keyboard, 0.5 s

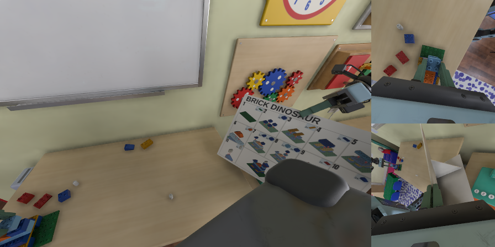R 400 245 340, -72 68 10, 56 49 67, 3. L -511 440 80, 27 95 13, 43 0 -90, 30. Base. Camera 565, 0 65 76, 100 0 0

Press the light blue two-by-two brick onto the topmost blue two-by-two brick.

R> x3 L> f8 k1 e1 j1 x30
